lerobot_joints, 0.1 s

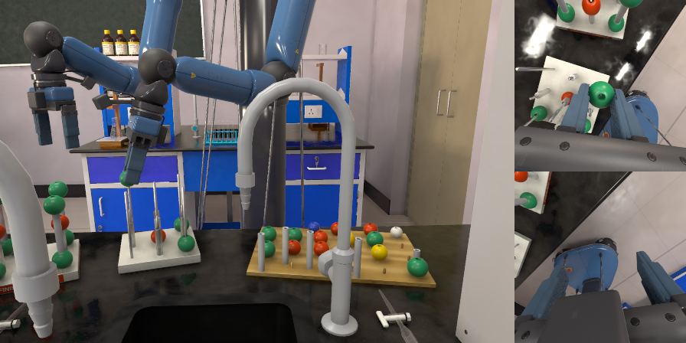R joints 5 11 103 0 -113 1, 487 -250 1002, 0 0 -100, -10 -99 0, 94. L joints -26 11 91 5 -84 165, 509 -17 949, 23 -20 -95, -66 -75 0, 31. Torso joints 820. Base. Camera 1067 521 1135, -88 -40 -24, -41 91 -1
{"right_j1.pos": 4.9, "right_j2.pos": 10.5, "right_j3.pos": 102.8, "right_j4.pos": 0.1, "right_j5.pos": -113.4, "right_j6.pos": 0.9, "right_grip.pos": 100, "left_j1.pos": -26.4, "left_j2.pos": 10.7, "left_j3.pos": 90.9, "left_j4.pos": 4.6, "left_j5.pos": -84.3, "left_j6.pos": 165.4, "left_grip.pos": 32, "t1.pos": 819.6, "forward.pos": 0.0, "left.pos": 0.0, "turn_left.pos": 0.0}

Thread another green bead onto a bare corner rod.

{"right_j1.pos": 4.9, "right_j2.pos": 10.6, "right_j3.pos": 102.8, "right_j4.pos": 0.1, "right_j5.pos": -113.4, "right_j6.pos": 0.9, "right_grip.pos": 100, "left_j1.pos": -26.4, "left_j2.pos": 10.5, "left_j3.pos": 85.3, "left_j4.pos": 4.7, "left_j5.pos": -78.4, "left_j6.pos": 164.9, "left_grip.pos": 29, "t1.pos": 819.6, "forward.pos": 0.0, "left.pos": -0.1, "turn_left.pos": 0.0}
